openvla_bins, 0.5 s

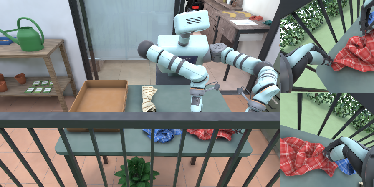R 266 121 812, 26 80 54, -50 60 -63, 0, tips 14 43 101, 19 47 105, 3 44 104. L 411 156 769, -26 70 67, 41 -55 73, 0, tips 10 -37 105, 18 -38 104, 3 -39 106. Base. Camera 1468, -2 -81 -59

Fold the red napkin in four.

122 91 107 121 102 120 0 128 128 128 128 128 128 128 128 128 131 82 114 123 123 109 0 128 128 128 128 128 128 128 128 128 128 128 128
